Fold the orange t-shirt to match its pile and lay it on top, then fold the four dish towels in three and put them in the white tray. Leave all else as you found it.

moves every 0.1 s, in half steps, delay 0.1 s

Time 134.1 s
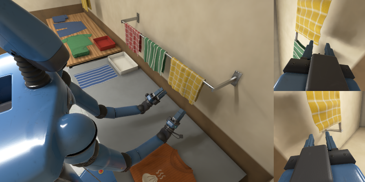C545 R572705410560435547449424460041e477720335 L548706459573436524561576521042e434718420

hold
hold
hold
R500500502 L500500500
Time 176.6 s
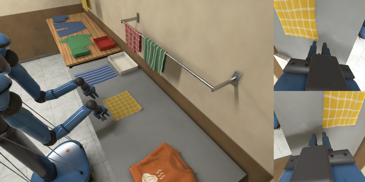C545 R436761441527593524570464561022e361726377 L405761496535593511411536472022e311726466

R493474495493500511500 L496474498497500512500
L498492498498500504500
R500500500
hold
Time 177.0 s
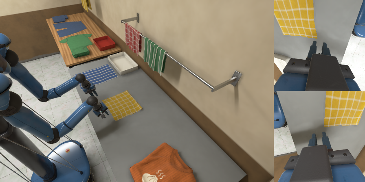C545 R435758441523595521572469562022e364726379 L404758496530595509410531471022e314726467

L500500500
B503500500
B508500500
B513500500
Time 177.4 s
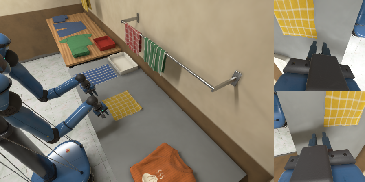C545 R436757441523595521572469562022e365726380 L405757496530595509410531471022e316726467

R504502502498500500500 B519499500
B524499500
B527499500
B530499499
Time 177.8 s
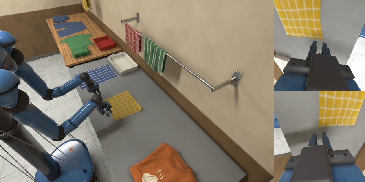C545 R445758446523595520572469563022e374726384 L415758501530595509410531471022e324726472

B533499499
B535499500
B535499500
B535499499
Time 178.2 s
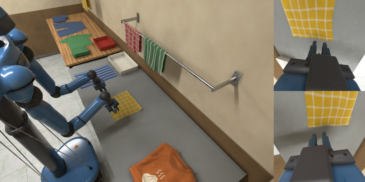C545 R459758453523595520572470563022e388726391 L428758508530595509410531471022e338726479

B535499499
B534499500
B531499500
B528499500
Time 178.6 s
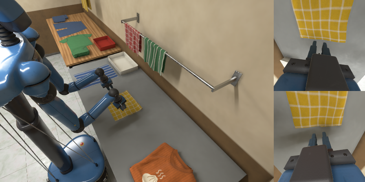C545 R473758460523595520572470562022e401726398 L442758515530595509409531471022e352726486

B524499500
B519500500
B514500499
B510500500
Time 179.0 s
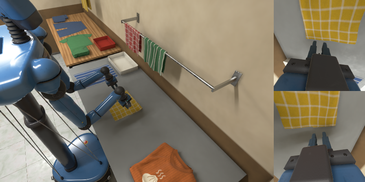C545 R481758464523595520572470562022e409726403 L450758519530595509409531471022e360726491

hold
hold
hold
hold
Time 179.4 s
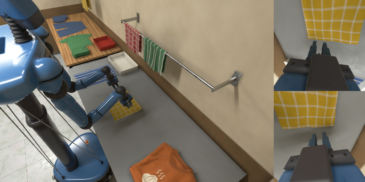C545 R481758465523595520572470562022e410726403 L451758520530595509409531471022e361726491

hold
hold
hold
R500508500e500508500 L500508500e500508500
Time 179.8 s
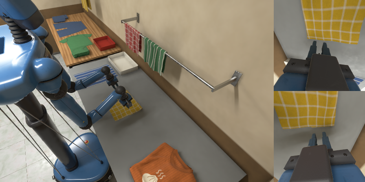C545 R481758465523595520572470562022e410726403 L451758520530595509409531471022e361726491

R498522500e500524500 L498522500e500524500
R498536498e500538500 L498536500e500538500
R500544500e500542500 L500544500e500542500
R502544500e500540500 L502544500e500542500
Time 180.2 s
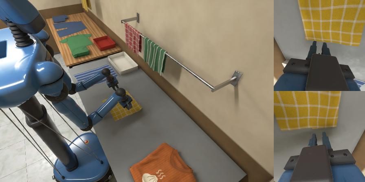C545 R481765464523595520572470562022e410733403 L451765520530595509409531471022e360733491

R500534500e502540502 L500534500e502540500
R500518500e502524502 L500518500e502524500
hold
hold
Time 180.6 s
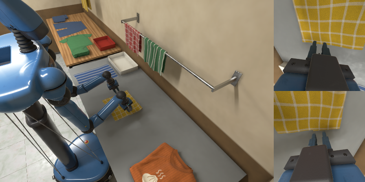C545 R482770465523595520572469562022e410738403 L451770520530595509409531471022e361738491

hold
hold
R498502500500502500533 L498502498500498502533
R490508503497506506500 L488508497497492506500
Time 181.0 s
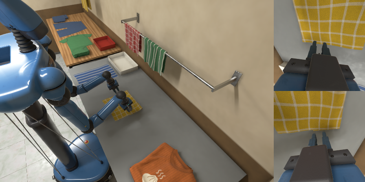C545 R481770465523595520572470562022e410738403 L451770520529595509409531471022e361738491

R482514506491512511500 L478514496493486513500
R481522508487518515500 L474524496492478519500
R481530508488520519500 L476532496490476521500
R486536503488516519500 L482536498490480521500
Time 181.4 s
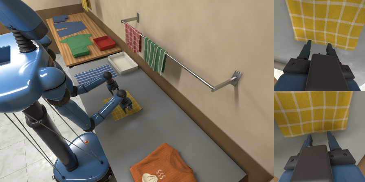C545 R477775466514599510582483554055e413737407 L445775519516599507412517456055e362738492

R494538501489510515500 L490538497492486519500
R498538500491506513500 L496538498493492515500
R500532500493502511500 L500532500495498511500
R500518500 L500518500
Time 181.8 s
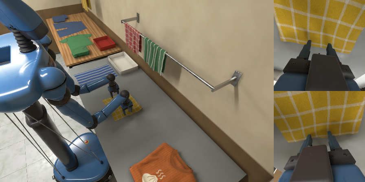C545 R476784466503600502586496551055e417736411 L444784518503600502414504449055e367737493

hold
L500498500500500500500
L500498500
hold
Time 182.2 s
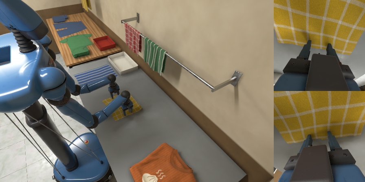C545 R476784466503600502586496551055e417735411 L444784518503600502414503449055e367736493

hold
R500500498
hold
hold
hold
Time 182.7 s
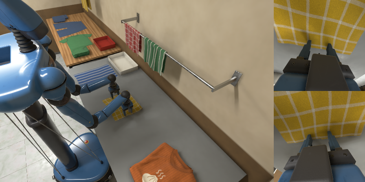C545 R476784466503600502586496551055e417736411 L444784518503600502414503449055e367737493

R500500500 L500502500
R500504500 L500504500
R500506500 L500506500
R500506500 L500506500
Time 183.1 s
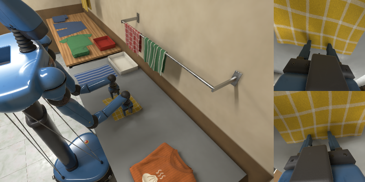C545 R476785466503600502586496551055e417736411 L444785519503600502414503449055e367737493

R500506500 L498506500
R500504500 L498506500
R500504500 L500506500
hold
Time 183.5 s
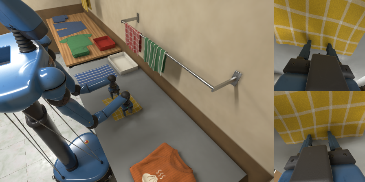C545 R476786466503600502586496551055e417735411 L444786519503600502414503449055e367736493

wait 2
R500506500500500500490 L500506500500500500490
R500504500500500500490 L500506500500500500490
R500504500500500500490 L500506500500500498490
hold
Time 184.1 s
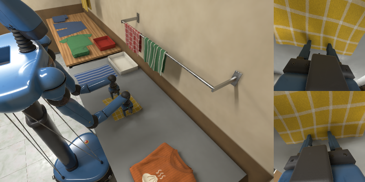C545 R476786466503600501586497551045e417735411 L444786518503600502414503449045e367736493

R500506500502500500490 L500504500500500500490
R500506500502500500490 L500506500500500500490
R500504500500500498490 L500506500500500498490
R500504500500500498490 L500506500500500500490
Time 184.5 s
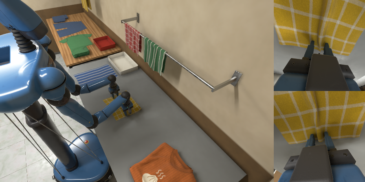C545 R476786466503600502586496551026e417736411 L444786518503600502414503449030e367737493

R500506500500500500490 L500506500500500500490
R502506500500500500490 L500506500500500500490
R502504500500500500492 L498506500500500500490
R500504500500500500492 L498508500500500500492
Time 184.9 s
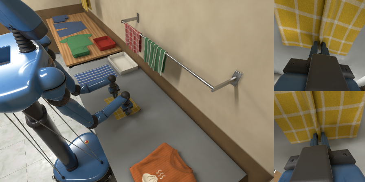C545 R476786466503600502586496551011e417736411 L444786518503600502414504449011e367737493

R500506500500500500494 L500508500500500500494
R500506500500500502495
R500506500500500502495 L500506502
R500506500500500500495
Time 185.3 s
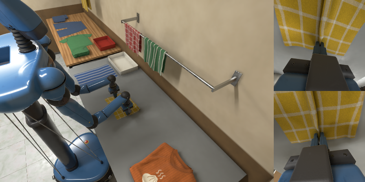C545 R476786466503600502586496551009e417736411 L444786518504600502414504449004e367737493

R500506500500500500495
L500508500
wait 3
L500506502
hold
hold
L500508500
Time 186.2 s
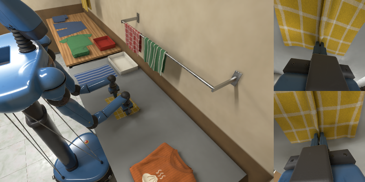C545 R476786466504600502586496551009e417736410 L444786518504600502414504449004e367737493

hold
hold
hold
R500508500
hold
R500506500 L500506502
hold
L500508500
hold
hold
L500506500
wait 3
L500508502
hold
L500506500
R500508500
hold
L500508500
R500506500
hold
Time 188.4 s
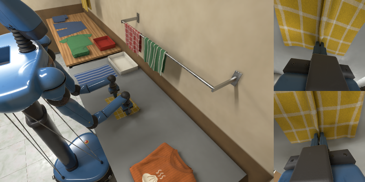C545 R476786466504600502586496551009e417736410 L444786518504600502414504449004e367737493

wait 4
L500506500
hold
hold
L500508500
hold
R500508500
hold
R500506500
hold
hold
hold
L500506500
hold
hold
R500496500500500500500 L500496500500500500500
R500486500502500498500 L500486502502500498500
R500478500502500496500 L500476502502500496500
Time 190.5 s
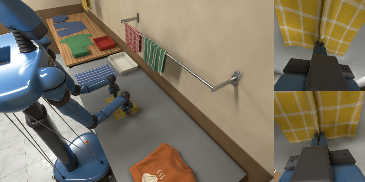C545 R477785466504600503586495551009e416736410 L445785519504600503414505449004e366737493

R500470500501500494500 L498470500504500496500
R500466498503500494500 L498468500503498494500
R500464498505500493500 L500466500503498494500
R500462500505500493500 L500462500505500493500
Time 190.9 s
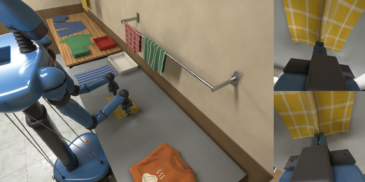C545 R477777466509599506586489551009e415736409 L444777519509599505415510449004e365737492

R502460502503500492500 L502460500505500491500
R502458502505500491500 L502458500505500491500
R502456502507500491500 L502454502507500491500
R502452502507500489500 L504452504507500489500
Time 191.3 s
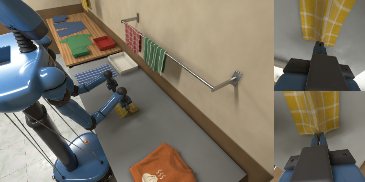C545 R477768466516598510585481550009e414737408 L445768519516598510416518449004e364737492

R502450502507500487500 L506450503507500487500
R504450502507500487500 L506448503507502487500
R506450503507502487500 L509448505509502487500
R509450505507502485500 L511450507509500485500
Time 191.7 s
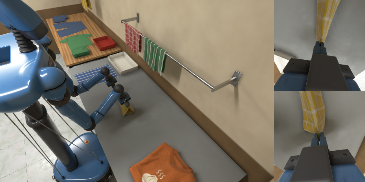C545 R478756467525596515582470548009e413737408 L446756520525596515418530452004e364738491

R509452505509500485500 L511452507509500485500
R511454507509500487500 L513456509509502487500
R515456509507502487500 L517458510507502487500
R519460512507502487500 L521460512507500487500
